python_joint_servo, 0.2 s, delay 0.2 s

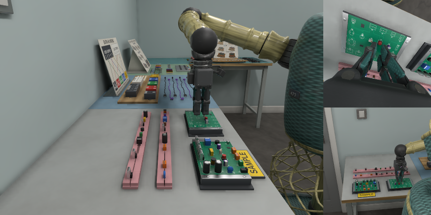R joints 112 29 77 122 105 78 -89, 554 30 65, 0 0 -100, 3 100 0, 14. Torso joints 450. Camera 729 772 327, -5 -95 -32, -100 5 -1
arm.servo_j([1.951, 0.502, 1.339, 2.123, 1.838, 1.366, -1.553])
arm.gripper.move(0.014)
torso.move(0.450)

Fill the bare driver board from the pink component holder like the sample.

arm.servo_j([1.937, 0.555, 1.314, 1.977, 1.840, 1.401, -1.735])
arm.gripper.move(0.017)
